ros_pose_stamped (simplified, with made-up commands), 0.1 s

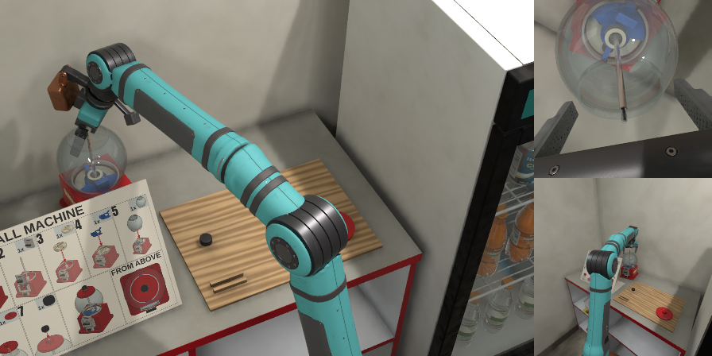R 762 374 254, 22 31 -92, -82 57 0, 110. Base. Camera -682 507 1569, 65 -25 -72, -35 -94 2
pose: {position: {x: 0.7621, y: 0.3744, z: 0.2536}, orientation: {x: -0.452, y: 0.870, z: 0.089, w: 0.173}}
gripper: {position: 0.1099}
base: {forward: 0.0000, left: 0.0000, turn_left: 0.000}

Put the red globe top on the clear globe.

pose: {position: {x: 0.7579, y: 0.3671, z: 0.2698}, orientation: {x: -0.458, y: 0.867, z: 0.090, w: 0.172}}
base: {forward: -0.0001, left: -0.0002, turn_left: 0.000}
